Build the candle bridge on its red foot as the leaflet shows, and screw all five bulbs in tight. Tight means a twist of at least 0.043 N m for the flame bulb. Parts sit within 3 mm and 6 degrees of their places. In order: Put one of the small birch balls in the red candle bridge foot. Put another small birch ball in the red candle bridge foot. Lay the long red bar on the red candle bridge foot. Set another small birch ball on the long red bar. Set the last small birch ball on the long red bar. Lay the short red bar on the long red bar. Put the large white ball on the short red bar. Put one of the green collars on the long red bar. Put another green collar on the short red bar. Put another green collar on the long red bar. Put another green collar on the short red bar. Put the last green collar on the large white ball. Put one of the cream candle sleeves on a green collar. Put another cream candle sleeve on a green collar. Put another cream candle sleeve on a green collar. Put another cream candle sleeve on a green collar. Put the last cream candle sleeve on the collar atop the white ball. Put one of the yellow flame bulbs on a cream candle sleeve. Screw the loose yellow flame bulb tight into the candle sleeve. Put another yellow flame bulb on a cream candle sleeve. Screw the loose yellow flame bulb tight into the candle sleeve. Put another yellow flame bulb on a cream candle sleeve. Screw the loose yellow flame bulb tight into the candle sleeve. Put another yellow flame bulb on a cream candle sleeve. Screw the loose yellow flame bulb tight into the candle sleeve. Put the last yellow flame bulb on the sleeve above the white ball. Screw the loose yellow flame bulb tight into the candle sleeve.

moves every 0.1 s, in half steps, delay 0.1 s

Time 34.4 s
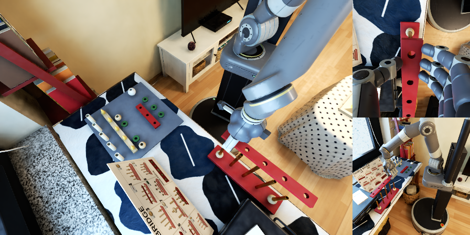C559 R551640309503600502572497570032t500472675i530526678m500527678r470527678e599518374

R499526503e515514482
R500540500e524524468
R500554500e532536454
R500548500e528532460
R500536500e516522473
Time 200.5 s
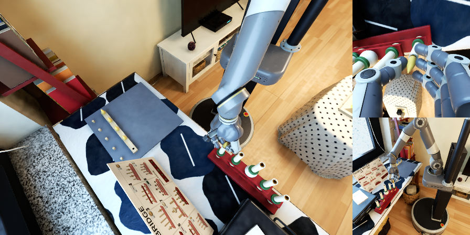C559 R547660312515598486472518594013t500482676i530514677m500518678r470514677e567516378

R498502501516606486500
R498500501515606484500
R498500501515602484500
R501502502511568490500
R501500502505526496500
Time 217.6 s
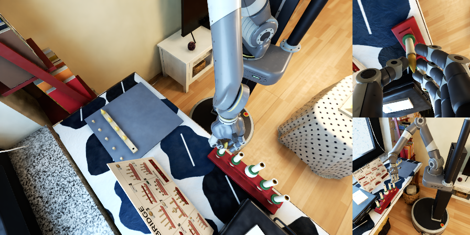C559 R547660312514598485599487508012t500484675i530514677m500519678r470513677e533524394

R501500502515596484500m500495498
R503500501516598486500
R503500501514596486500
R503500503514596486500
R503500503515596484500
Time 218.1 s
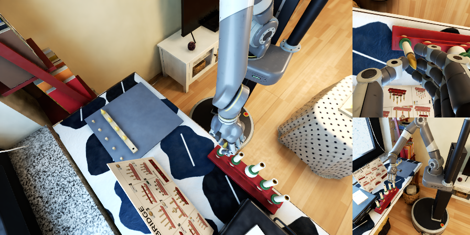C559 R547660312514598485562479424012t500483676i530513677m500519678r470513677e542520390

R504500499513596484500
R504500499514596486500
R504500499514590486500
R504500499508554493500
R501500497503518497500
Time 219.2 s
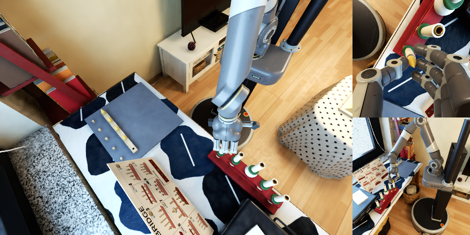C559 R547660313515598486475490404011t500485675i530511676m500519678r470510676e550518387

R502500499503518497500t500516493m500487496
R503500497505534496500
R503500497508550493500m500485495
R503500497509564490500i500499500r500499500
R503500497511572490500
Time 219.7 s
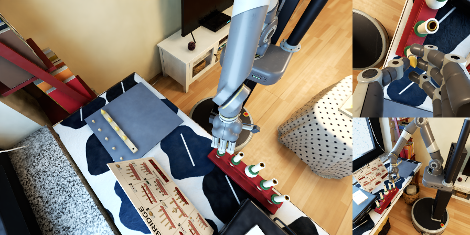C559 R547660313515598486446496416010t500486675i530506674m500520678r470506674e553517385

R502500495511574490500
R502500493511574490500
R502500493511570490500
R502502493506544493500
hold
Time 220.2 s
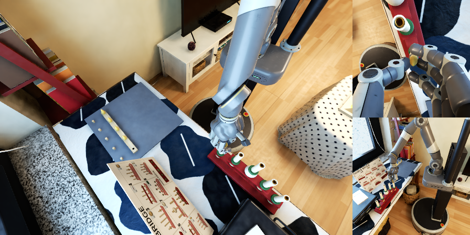C559 R547660313515598486405510470009t500488674i530506674m500520678r470505674e558516383

Rt500512495m500483494
hold
Rt500508496m500487496
R502502495500500500500t500503499m500495499
R500502494500502500500t500499500i500501500m500501500r500501500
Rt500498500i500502500m500502500r500502500
Rt500497499i500504500m500503499r500504500
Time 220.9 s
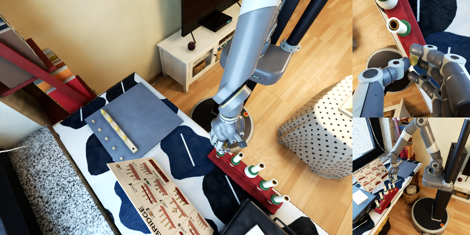C559 R548660313514598485404510472013t500486675i530506674m500522679r470506674e558516383

Rt500497499i500505500m500504499r500505500
Rt500490500i500513502m500507500r500514502
Rt500488501i500514503m500504500r500514503
Rt500489501i500511503m500499500r500512503
R498492501500498500500t500495501i500507502r500507502
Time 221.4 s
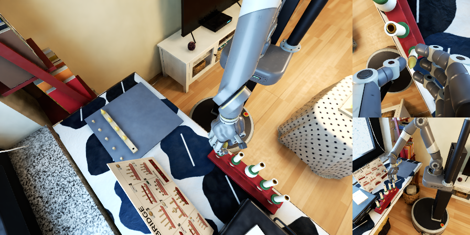C559 R548660312514598485404510472031t500473675i530521677m500528678r470521677e558517382

R490450502503488501500t500499500
R476412505503476503500t500501500
R441426513503472503500r500501500
R406468517503472503500
R385506519505472502500
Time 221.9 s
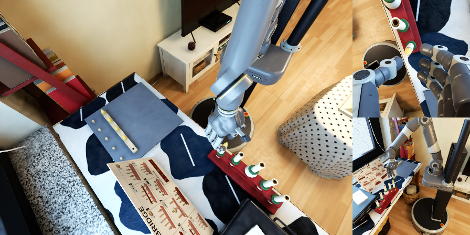C559 R538646314514598489410508456029t500472676i530524678m500525678r470524678e559514389

R384524521503470503500e432528484
R387530523502470506500
R386532525502472506500
R387532523502472506500
R386532521502472506500
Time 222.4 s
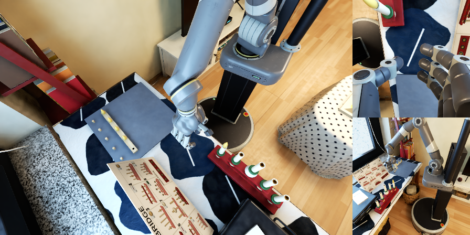C559 R506653320513599496426507433029t500472676i530524678m500525678r470525678e541523385

R389530522502472506500
R387530523500472506500
R387532523500472506500
R387532523500472506500
R387532523499472509500
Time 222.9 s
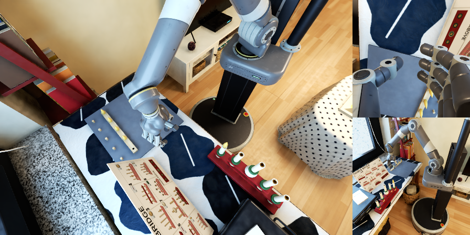C559 R471662327509600500449505414029t500472676i530524678m500525678r470525678e523536383

R387530523499474509500
R389530522498474507500
R389532522498472507500
R387534523498472507500
R392536520498472507500
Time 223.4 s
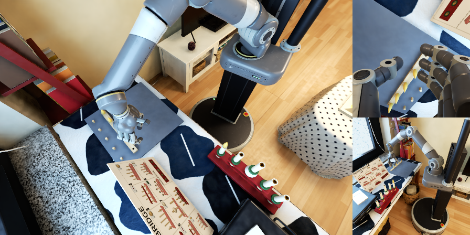C559 R443670333504600501471502404029t500472676i530524678m500525678r470525678e507554383

R413544517498476507500
R438548512498480505500
R470532505
R491510499
R499498498
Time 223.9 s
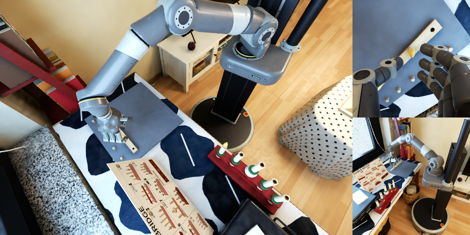C559 R425681336501600500488500401029t500472676i530524678m500525678r470525678e500568384

R502498499501500502500
R500506500
R499540498501500502500
R499574498499500503500
R501568497
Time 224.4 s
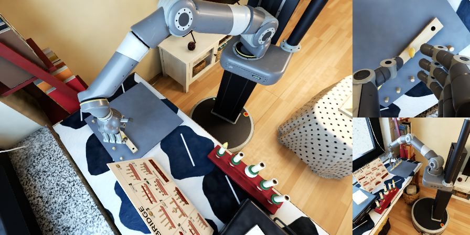C559 R425686336500600501488500401029t500473676i530524678m500525678r470525678e498572383

R500540500t500503500i500496500m500496500r500496500
R501516502t500504500r500495500
R500508500t500504500i500496500m500496500
Rt500504500i500496500m500496500r500495500
R502500499t500504500i500496500m500496500r500495500
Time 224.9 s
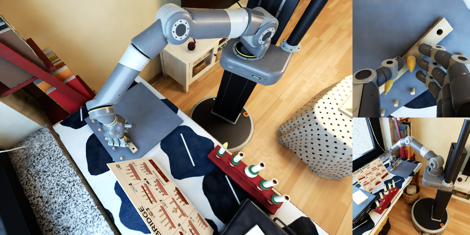C559 R425695336499600500488500401022t500476675i530520678m500521678r470520678e497576382

Rt500504500i500496500m500496500r500495500
Rt500504500i500496500m500496500r500495500
Rt500504500i500496500m500495500
Rt500501500i500501500m500499500r500500499
R500498500t500501499i500501500m500499499
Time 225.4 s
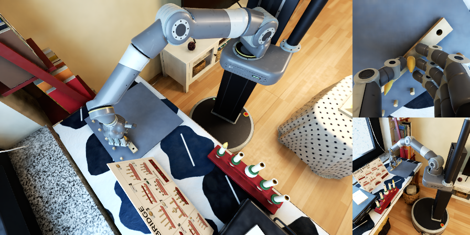C559 R425694336499600500488500401014t500480676i530515678m500517679r470513678e498575382

R500488500t500503499i500499500m500497499r500499500
R500476500
R500454500
R508434497500494500500
R541424489502472499500e523430517
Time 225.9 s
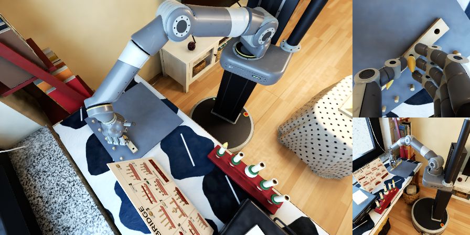C559 R425687336499600500488500401014t500481676i530514678m500518679r470513678e500569383

R579426482502450499500
R601438473500440500500
R612452469502438499500
R617460470502438499500
R619464469501438497500
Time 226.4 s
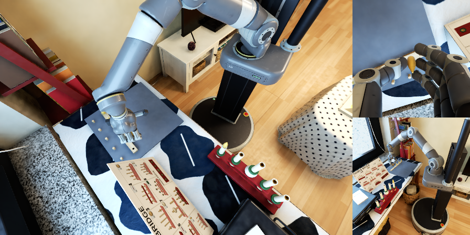C559 R449670330498600500537501407014t500481676i530514678m500518679r470513678e512545388

R619466469501438497500
R618466467501438497500
R618466467501438497500
R619464469501438497500
R617466470502438499500
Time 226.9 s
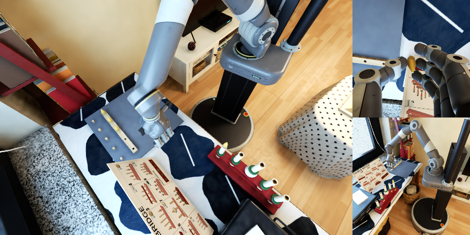C559 R485659321499600500586501449014t500481676i530514678m500518679r470512678e525531390

R617466470502438499500
R618466467501438497500
R616466468501438497500
R617466470501438497500
R619466469501438497500
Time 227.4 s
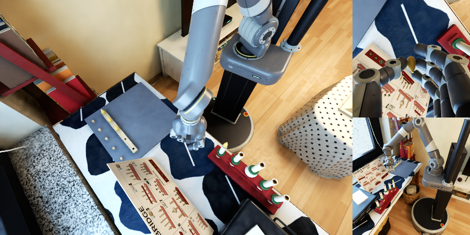C559 R515651313498600500600502501014t500481676i530514678m500518679r470512678e537522390

R617466470502438499500
R617466470502438499500e523492494
R616470468501440497500e517496489
R614476469501442497500e516498481
R601490473501446497500
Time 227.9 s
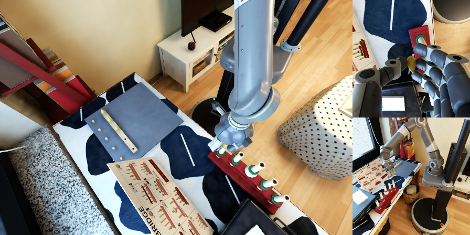C559 R547642305499600500582501557014t500481676i530514678m500518679r470512678e545520387

R580504479499456498500
R543508489499476498500
R514504497
hold
R498500501500500500500
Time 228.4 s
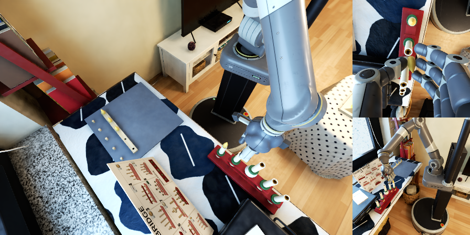C559 R562642301499600500564500577014t500481676i530514678m500518679r470512678e545521383

Rm500495499
Rm500495498
R494506496499500498500t500503499r500499499
R492514490i500499499m500495498
R493516492
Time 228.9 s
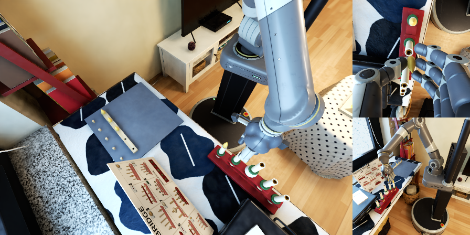C559 R560644300500600500564500577013t500481676i530513677m500517678r470511677e544522382

R499514496
R500516500
R500522500
R500520500
R500512500
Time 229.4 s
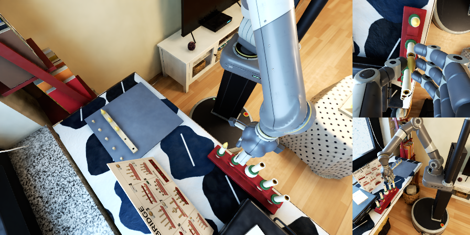C559 R560649299500600500564500577013t500481676i530513677m500517678r470511677e542524379

R500508500
R500506500499508498500
R498504501495548493500
R496502501491592486500
R497502503491610480500
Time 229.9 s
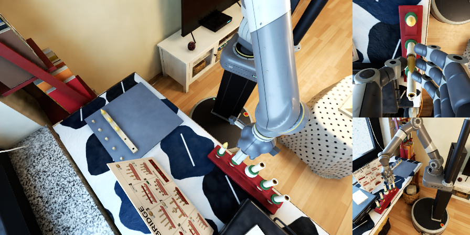C559 R560650299506600494592497540013t500481675i530513677m500517678r470511677e543523381

R495502504494612477500
R495502504500612477500
R497502503504612477500
R499502503509612479500
R499500503512610481500
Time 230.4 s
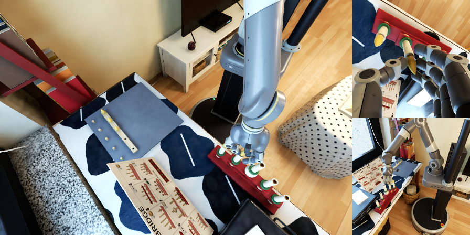C559 R559650300514598486582480447013t500482675i530513677m500518679r470511677e548519385

R501500502515610482500
R501500502517610483500
R500500500517610483500
R500500500515608484500
R500500500515606484500
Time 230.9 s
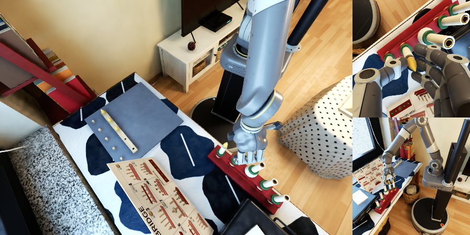C559 R559650300515598485490486401013t500481675i530513677m500518678r470511677e557516383

R500500500515604484500
R500500500516604486500
R502500499516604486500
R502500499515604484500
R500500500515604484500
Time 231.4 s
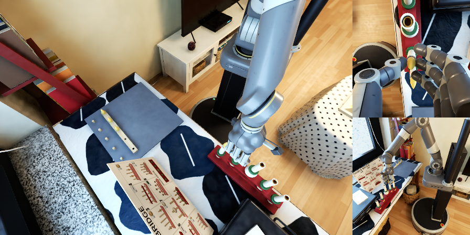C559 R560650300515598485410507456013t500481676i530513677m500517678r470511677e564515381

R499500498515604484500
R501500497516604486500
R499500498516604486500
R499500498515604484500
R499500498515604484500
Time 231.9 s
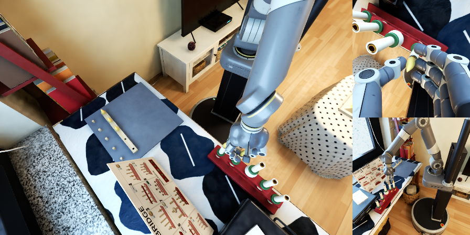C559 R560650300515598485418520553014t500480676i530513677m500517678r470511677e570515379

R499500498516604486500
R500502500516604486500e513500495
R500502500515604484500
R498502501515606484500
R500500500516606486500
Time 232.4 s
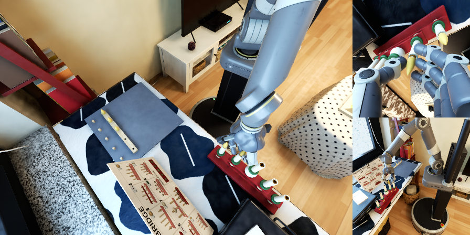C559 R559650300515598485506514599014t500480676i530513677m500517678r470511677e575515377

R500500500514590486500
R500500500508550493500
hold
R500500500500502500500
hold
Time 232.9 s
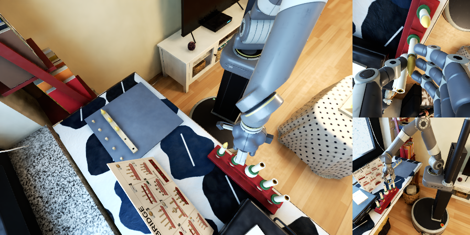C559 R559650300515598486547506588013t500481676i530513677m500518678r470511677e578515377

hold
R500500500498494501500t500502500m500496499
R500500500497482503500t500501500m500499500
R500500500492448507500t500499500i500501500m500501500r500501500
R500500500488414513500t500497500i500503500m500502500r500503500
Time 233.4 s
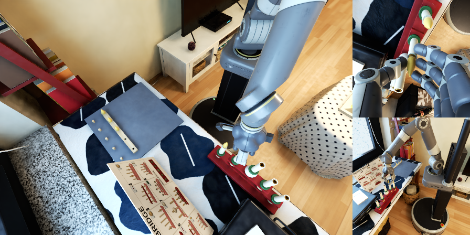C559 R560650300515598485529510595015t500480676i530513677m500518679r470512677e577515377

R500500500485400516500t500496500i500504500m500504500r500504500
R500498500484396514500i500504500r500504500
R500498500484396514500t500499500i500504501m500502500r500506501
R500500500485396516500t500499500i500504501r500505501
R501500502485396516500r500504501
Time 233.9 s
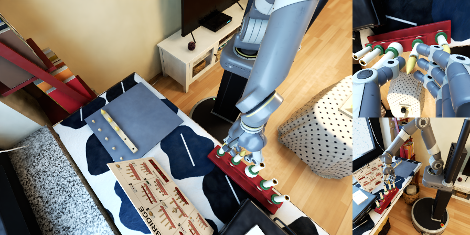C559 R559650300514598485435520573022t500477676i530519678m500522679r470518677e572515379

R500498500484396514500i500503501r500503501
R500498500486398514500
R500500500487398516500i500501500
R501500502484396514500
R501500502484396514500
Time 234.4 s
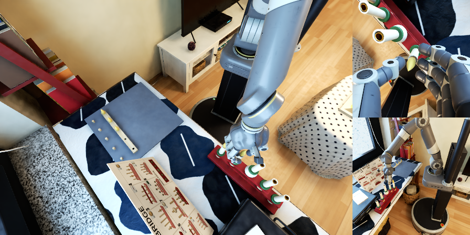C559 R560650300515598486402512481022t500476676i530521678m500522679r470521678e566515381

R498500501484398514500
R500500500484398514500
R500498500485396516500m500499499e472504510
R498498501485394516500
R498500501485392516500
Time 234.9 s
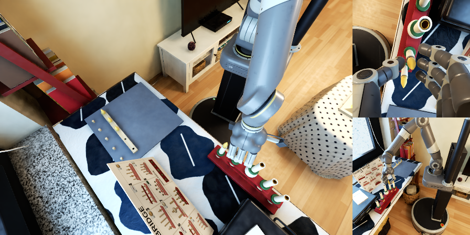C559 R560650300514598485464491407021t500476676i530521678m500521678r470521678e559516383

R500500500485392516500
R500500500484392514500
R498500501484392514500
R498500501485392516500
R500500500485392516500
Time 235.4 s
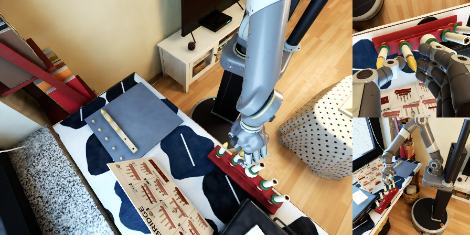C559 R559650300515598486564480426021t500476676i530521678m500521678r470521678e551518385

R499498498485392516500
R497500499485392516500
R500500500482392515500
R502500499484392514500
R500498500485392516500t500505500i500495500m500496500r500494500
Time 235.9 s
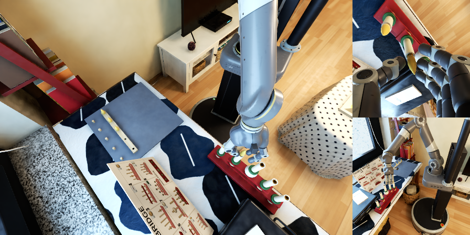C559 R559649300515598486594490532021t500476676i530521678m500521678r470521678e541521388

R500500500483392517500
R500500500486408514500t500505500i500495500m500496500r500494500
R500500500492446507500t500505500i500495500m500501500r500495500
R500500500497480503500t500501500i500500499m500499500r500499500
R500500500500500500500t500503498i500500499m500497499r500499499
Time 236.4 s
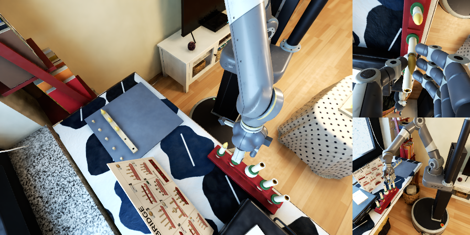C559 R559649300515598485563502578015t500482676i530515678m500520678r470514678e534525389

R501500502505526496500t500504498i500500499m500495499r500499499
R500500500511568490500i500499500
R500500500514598486500t500505498i500498500r500498499
R501500502515608484500m500495498
R501500502515610484500
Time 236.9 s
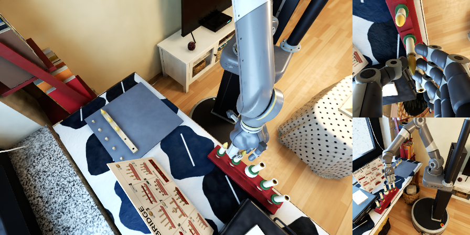C559 R559650300515598485597489522013t500483675i530514677m500519678r470512677e541521388

R500500500517610483500t500504499
R502500499517610483500m500494498
R502500499515610484500
R500500500515608484500
R500500500517608483500
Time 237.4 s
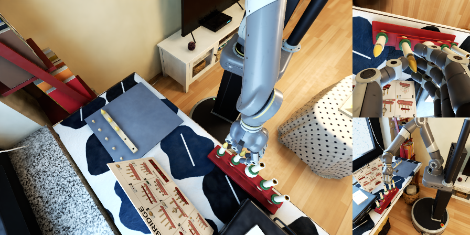C559 R559650300515598485563479425013t500483675i530513677m500519678r470512677e552517385

R499500498517610483500
R499500498516610486500
R499500498516608486500
R499500498515606484500
R500500500515604484500
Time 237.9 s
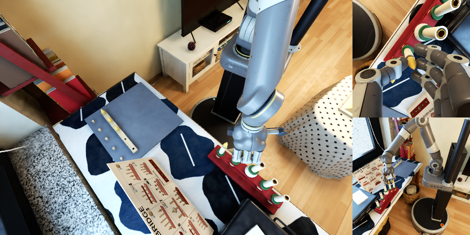C559 R560650300515598486454494412013t500482676i530513677m500518678r470512677e560516383

R500500500515604484500
R499500498516604486500m500496499
R499500498516604486500
R500500500515604484500
R500500500515604484500
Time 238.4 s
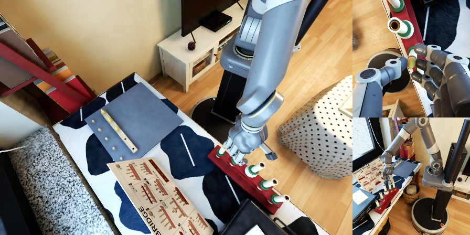C559 R560650300515598486402512482013t500481676i530513677m500518678r470512677e566515381

R499500498516604486500
R499500498516604486500
R500500500516604486500
R498502501515604484500
R498502501515604484500e511500496
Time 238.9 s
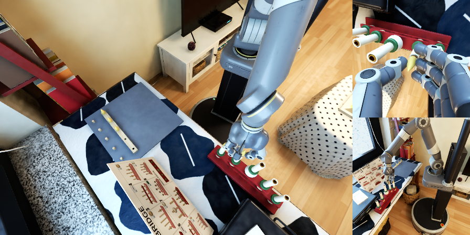C559 R560650300515598485436521574013t500481676i530513677m500518678r470512677e572515379

R498502501516604486500
R498502501516604486500
R500502500515604484500
R498502501515604484500
R498500501513580489500
